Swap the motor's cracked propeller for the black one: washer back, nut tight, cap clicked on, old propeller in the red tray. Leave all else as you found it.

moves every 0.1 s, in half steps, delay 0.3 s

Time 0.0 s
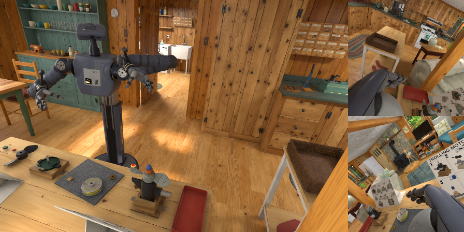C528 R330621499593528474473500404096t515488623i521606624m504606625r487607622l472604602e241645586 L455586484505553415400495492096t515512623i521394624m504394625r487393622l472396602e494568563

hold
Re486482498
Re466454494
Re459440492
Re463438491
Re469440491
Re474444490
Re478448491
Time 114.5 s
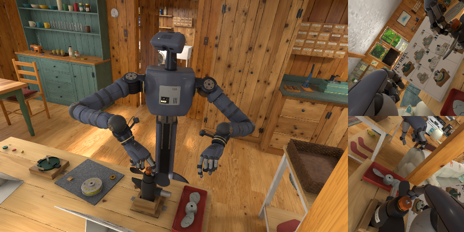C528 R469650404500600501590500456090t514499625i526603624m508604624r490540566l479539560e384614461 L538645394495586449564542564040t516491615i515416617m506457574r490460566l479461559e610637487

R480500530i500484503
R497500543i501487502m500499500
R515500547i504492501
R526500538i503500500 L505500502
R533504530i502506500
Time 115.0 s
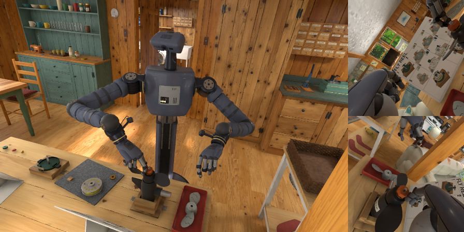C528 R463650408500600500589500455077t515499625i521588626m506595625r490540566l479539560e379613466 L537645394495586449564542564040t516491615i515416617m506457574r490460566l479461559e610637487

R537506521i500507499m502508500
R539508508m503513501 L504500500
R534508490m503518501
R524508468i500501500m502521501
R508508452m500521500e521494477
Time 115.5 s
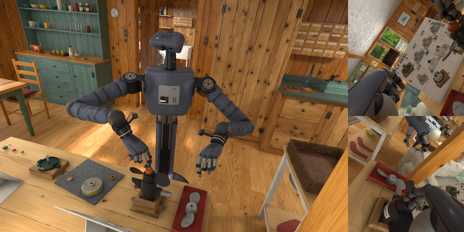C528 R469649415501600499589499455073t515499625i524593625m506581624r490540566l479539560e380614465 L537644395495586449564542564040t516491615i515416617m506457574r490460566l479461559e610637487

R491504448m499512499
R478502460m498504500 L495500498
R468498475m498493500
R463498486m498490501 L497498504
R464500497i498491502
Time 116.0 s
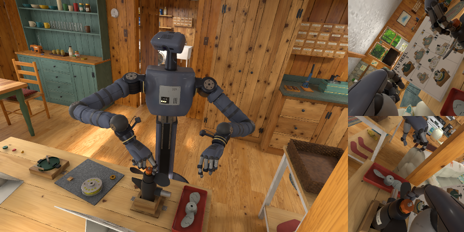C528 R471650405500600501590500456088t515499625i525598625m509605625r490540566l479539560e385614460 L538645394495586449564542564040t516491615i515416617m506457574r490460566l479461559e610637487

R469500515i499489502m499496500
R479500532i501488502
R498500545i502490501
R515500547
R527500540i502501500 L505500502
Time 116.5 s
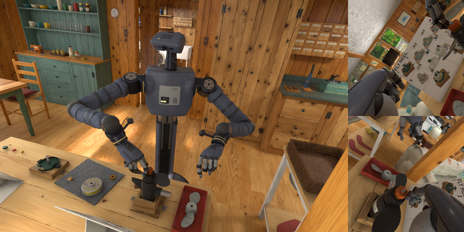C528 R462650405500600500589500455079t514499625i521593626m506594625r490540566l479539560e380613465 L537645394495586449564542564040t516491615i515416617m506457574r490460566l479461559e610637487

R535502533i501505500
R540504523i500505500m502508501
R541506507i500504499m503513501 L504500500
R536508487m503517501
R525510467m503521501
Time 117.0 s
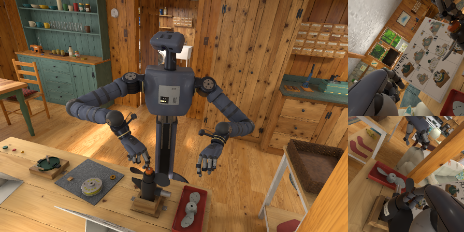C528 R467649414501600499589499454073t515499625i524592626m504582624r490540566l479539560e379613466 L537644395495586449565542564040t516491615i515416617m506457574r490460566l479461559e610637487

R505508451m500521500
R499506450m499514499
R512500468m498504499 L496500497
R525498484m498494500 L497498502
R530498488m498491501
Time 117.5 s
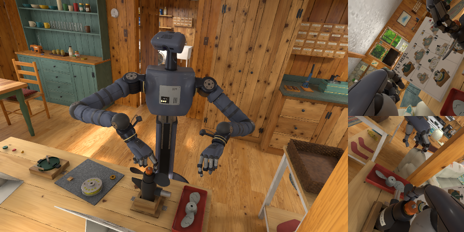C528 R472651407500600500590500456085t515499625i524594625m509604625r490540566l479539560e385615460 L538645394495586449564542564040t516491615i515416617m506457574r490460566l479461559e611637488

R525500488m499491501
R512500493
hold
R498500501
hold
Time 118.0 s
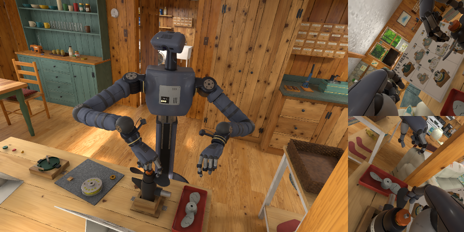C528 R478650403500600500590500455080t514499625i524594625m507595625r490540566l479539560e391615456 L538645394495586449564542564040t516491615i515416617m506457574r490460566l479461559e610637487

R503500501500488500500t501503500i500493501m500495500
R502500499500458500500
R499500498500434500500t500503500i500494500m500495500
R502500499500426500500t500503500i500497500m500495500 L503500501
R503500501500424500500t500503500i500496500m500495500e543494471
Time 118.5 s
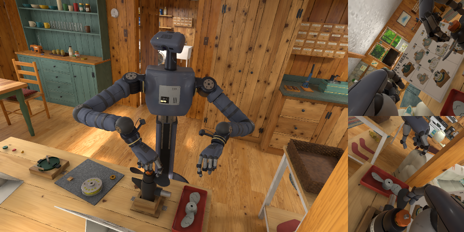C528 R478650403500600500595500469073t515501625i524589626m507591625r490540566l479539560e392615455 L538645394495586449564542564040t516491615i515416617m506457574r490460566l479461559e610637487

R501498502500424500500i500495500m500495500
R500498500500436500500t500503500m500495500 L498500501
R499500498500466500500t500503500i500496500m500495500 L497500499
Ri500495500m500495500
Rt500503500i500495500m500495500
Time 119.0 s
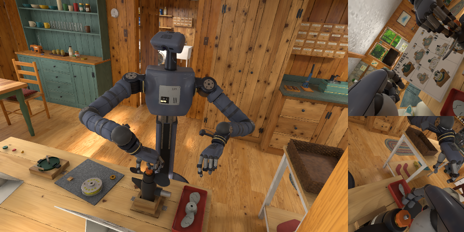C528 R479650404500600500593500536063t515505625i524582626m507583626r490540566l479539560e404614447 L538645394495586449564542564040t516491615i515416617m506457574r490460566l479461559e610637487

Rt500503500i500495500m500495500
Rt500504500i500494500m500494500
Rt500504500i500494500m500494500
Rt500504500i500494500m500494500
Rt500505500i500494500m500494500
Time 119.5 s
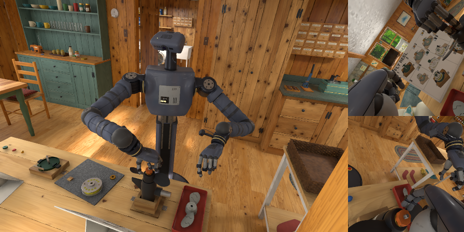C528 R478650403500600500592500540050t515510625i524575626m507575626r490540566l479539560e405614447 L538645394495586449564542564040t516491615i515416617m506457574r490460566l479461559e610637487

Rt500505500i500494500m500494500
Rt500506500i500494500m500494500
Rt500506500i499499500m500499500
Rt500506499m500500499
Rt500507499
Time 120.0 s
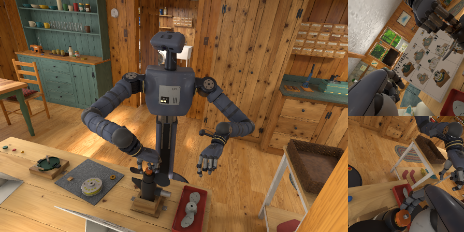C528 R478650403500600500592500540035t515517625i524567626m507567626r490540566l479539560e405614447 L538645394495586449564542564040t516491615i515416617m506457574r490460566l479461559e610637487

Rt500506500
hold
Rt500501500
Rt500508498i500493498m500495498r500500499l500500499
Rt501518495i499488497m499490497r500500497l500500498
Rt503527491i498484495m499486495l501500497
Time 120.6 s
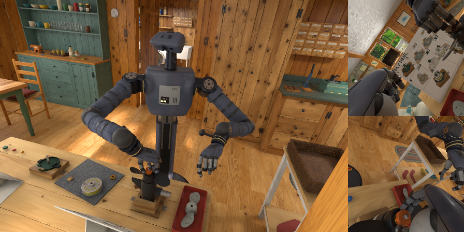C528 R478650403500600500592500540026t515526624i524567626m507567625r490540565l479539559e405614447 L538645394495586449564542564040t516491615i515416617m506457574r490460566l479461559e610637487

R500498500500512500500r500500497
R500500500500546500500t503527490i498484495m500487494r500500497l501501497
R500500500499574498500m500487495r500500497
R500498500499584498500t506527490r500500497l500500498e440498536 L501498502
R501498497500586500500t510527490m499485494r500500497l500500498
R500500496500586500500
R500498500499572498500t515527491r500501498l500501498 L499502498
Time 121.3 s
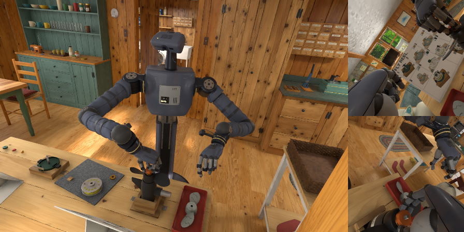C528 R478650404500600500600500502023t509527623i525564625m507567625r490540561l479540555e395615453 L538645394495586449564542564040t516491615i515416617m506457574r490460566l479461559e611637487

R498498501497540499500
R499498498t516527491m498485494r500501498
Rt517527490i495487495r499501499l500501499
hold
Rt510518495i497492497m499491496r500501500
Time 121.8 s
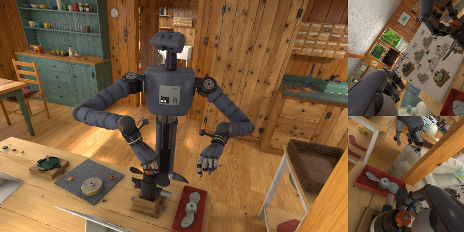C528 R478650404500600499585499448022t508528623i526563625m507566625r490541558l479540552e390614456 L538645394495586449564542564040t516491615i515416617m506457574r490460566l479461559e610637487

Rt500503499i501498499m500498499r501500500l500499500
Rt498499500i502500500m501501500l500499501
Rt499498500i501502500m501502500r500499500
Rt499497500i500503500m500503500
Rt501495500i499507500m500506500r500499502l501500501
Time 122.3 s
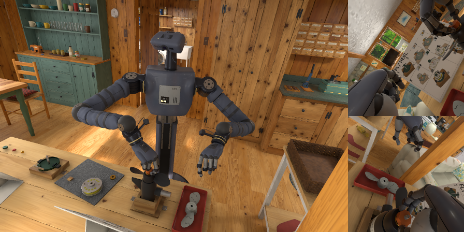C528 R478650404500600500585499448025t509526624i526564625m507567625r491541557l478540552e390614456 L538645394495586449564542564040t516491615i515416617m506457574r490460566l479461559e610637487

Rt503491500i499513500m500509500l501498502
Rt505493501i498510500m500507500r500501505l501499505
Ri498505500r499500504
Rt503499500r500499503l500500503
R501496502t502500500r500499503l500500502
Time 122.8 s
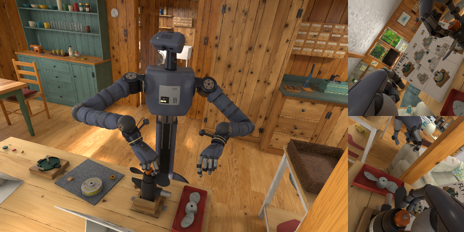C528 R478650403500600499585499447044t512517624i525577625m507576626r491540560l479539555e390614456 L538645394495586449564542564040t516491615i515416617m506457574r490460566l479461559e610637487

R501484502r500500502l500500502
R501470502r500500502
R501456506502498499500r500500502l500500501
R499458519503494501500
R496480541500490500500
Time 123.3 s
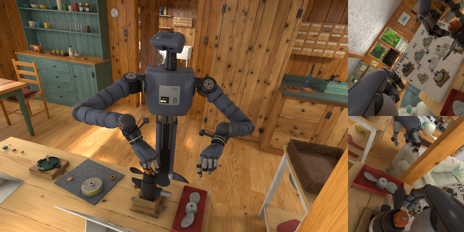C528 R478647403500600499585499447046t515516624i524578625m507578626r490540564l479539559e390613456 L538645394495586449564542564040t516491615i515416617m506457574r490460566l479461559e610637487

R493512561500488500500
R492546571500486500500e467512532
R493570573500484500500
R493580570500484500500
R496586566500484500500
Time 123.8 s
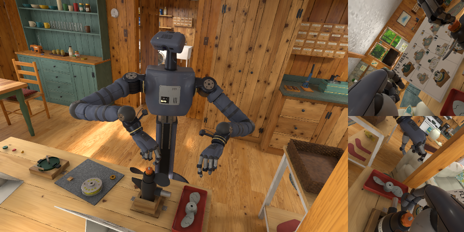C528 R477646416500600500590500455046t515516624i524578625m507578626r490540566l479539559e385612460 L538645394495586449564542564040t516491615i515416617m506457574r490460566l479461559e610637487

R497590561502484499500
R496590555502484499500
R495592549500484500500
R496588539500484500500
R499578526500488500500
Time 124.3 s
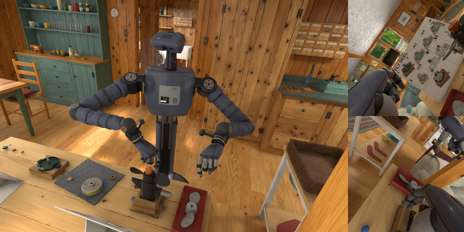C528 R476670434500600500595500470046t515516624i524578625m507578626r490540566l479539559e379621470 L538645394495586449564542564040t516491615i515416617m506457574r490460566l479461559e610637487

R500564516500492500500
R499546507500494500500
R499528503
hold
hold
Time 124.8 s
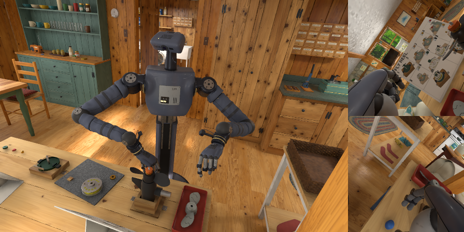C528 R475690440500600500598500480046t515516624i524578625m507578626r490540566l479539559e379629474 L538645394495586449564542564040t516491615i515416617m506457574r490460566l479461559e610637487

R500500500
hold
R498504501t500505500i500495500m500494500
R497514502
R494526501t500505500i500495500m500494500
R496536500t500504500i500495500m500494500
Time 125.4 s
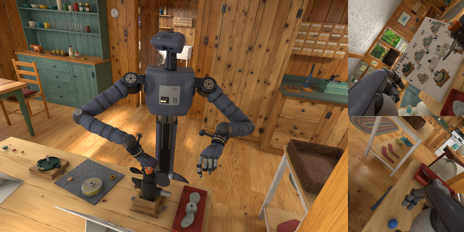C528 R475691440500600500598500480044t515517624i524577625m507576626r490540566l479539559e379629475 L538645394495586449564542564040t516491615i515416617m506457574r490460566l479461559e610637487

R497538499t500504500i500495500m500494500
R500530500t500504500i500495500m500494500e505504497
R500518500t500504500i500495500m500494500e503500496
Rt500504500i500495500m500494500
Rt500505500i500495500m500494500
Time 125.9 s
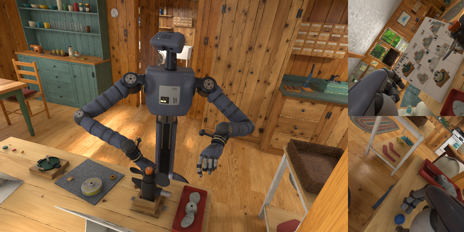C528 R474700441500600500598500480028t515524624i524568625m507566626r490540566l479539559e380632475 L538645394495586449564542564040t516491615i515416617m506457574r490460566l479461559e610637487

Rt500505500i500495500m500494500
Rt500505500i500495500m500494500
Rt499500500i500495500m499499499
Ri500494500
Rt500507498i499498499m499495498
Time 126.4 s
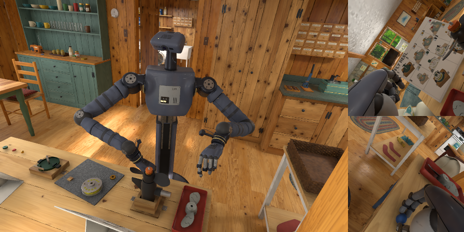C528 R474701440500600500598500480015t515529625i524560626m507558626r490540566l479539559e380632475 L538645394495586449564542564040t516491615i515416617m506457574r490460566l479461559e610637487

Rt502514497i499497499m500493498r500501498l500501498
Ri499498498r500500497l501500497
Rt502514496i499495498m500493497l501501497
Rt501513496r500500497l501501498
Rr500500497l500500498
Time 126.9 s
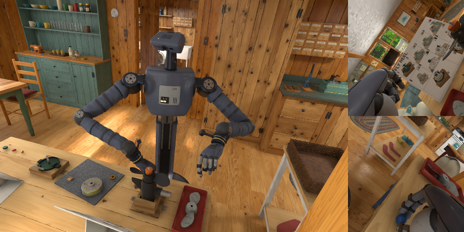C528 R474701440500600500598500480013t515530625i524559626m506557626r490540564l479539558e380632475 L538645394495586449564542564040t516491615i515416617m506457574r490460566l479461559e610637487

Rl500500498
Rt500512497r500500497l500500498
R500496500
R500486500r499501497l500501498
R500472500
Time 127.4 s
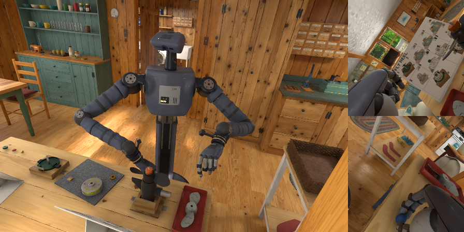C528 R474701440500600500598500480012t516531624i524559625m506557626r491540560l479540554e380632475 L538645394495586449564542564040t516491615i515416617m506457574r490460566l479461559e610637487

R501454497500504500500
R501436493500506500500r500501499l500501499
R501426486500510500500
R502418478500514500500
R504412470501514502500r500501499l500500499
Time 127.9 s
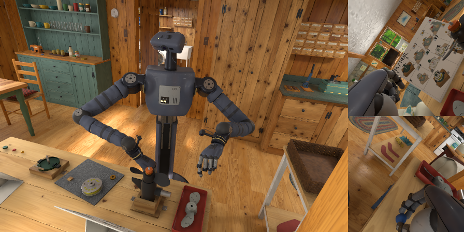C528 R474691440500600500598500478012t516531625i524559625m506557626r490541557l478541552e379628475 L538645394495586449564542564040t516491615i515416617m506457574r490460566l479461559e610637487

R504408461501514502500
R507408455500516500500
R507410450500516500500
R505414444500516500500
R505416440500516500500e521464463
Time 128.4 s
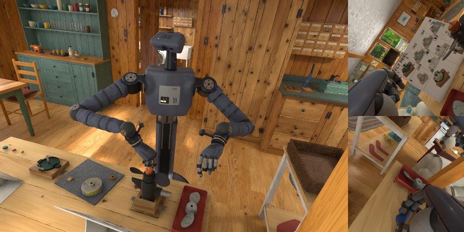C528 R475666430500600500593500464012t516531625i524559625m506557626r490542556l478542551e379620469 L538645394495586449564542564040t516491615i515416617m506457574r490460566l479461559e610637487

R506418437500516500500e524462461
R508424436500516500500e527466462
R508436436500516500500
R507454443500512500500
R505482456500510500500
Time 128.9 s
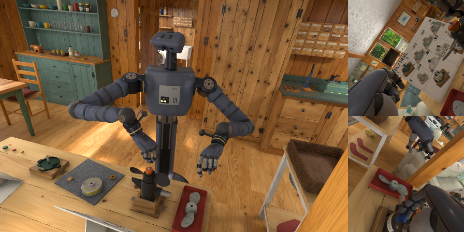C528 R477644414500600500587500450012t516531625i524559625m506557626r490542556l478542551e385611459 L538645394495586449564542564040t516491615i515416617m506457574r490460566l479461559e610637487

R502506471
R499516487
R501516497
R501510502
Rm499492496r500501500
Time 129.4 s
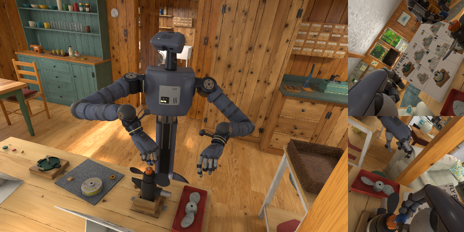C528 R478639403500600500583500444012t516531625i524559625m506557626r490542556l478542551e390609454 L538645394495586449564542564040t516491615i515416617m506457574r490460566l479461559e610637487

R500500500498502501500
hold
R500498500500500500500
hold
hold
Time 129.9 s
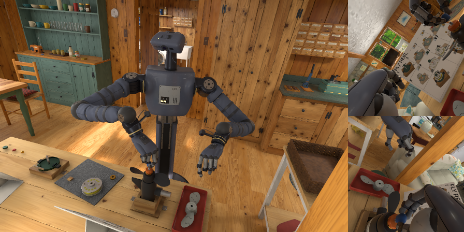C528 R478641403500600500582500443012t516530625i524559625m506556625r490543556l478542551e390610455 L538645394495586449564542564040t516491615i515416617m506457574r490460566l479461559e610637487

R500502500t500516495i499493498m500491496
R500506500t500517495m500490496
R501510497
R501510497m499490495
R502510499
R500512500
R500512500
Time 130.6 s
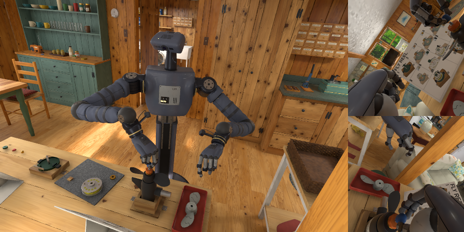C528 R478642403500600500583500444012t516531625i524559626m506556626r490543556l478542551e391611455 L538645394495586449564542564040t516491615i515416617m506457574r490460566l479461559e610637487

R500512500
R500510500
R500512500t500517494i498492497
R500516500t500520493m500491495
R500520500t501522492i498491496m500490495
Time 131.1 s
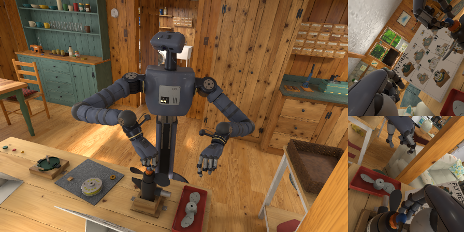C528 R479645403500600500583500443011t516531625i524559626m505555625r490543556l478542551e391612455 L538645394495586449564542564040t516491615i515416617m506457574r490460566l479461559e610637487

R502520499t501524491i498490496m500490495
Rt501524492i498491497
hold
hold
R501502497500500500500
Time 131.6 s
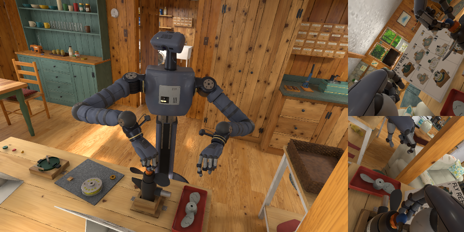C528 R479645403500600499582499443010t515530624i524557625m505554624r490543556l478542551e391613455 L538644395495586449564542564040t516491615i515416617m506457574r490460566l479461559e610637487

hold
hold
hold
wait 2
R501500497
hold
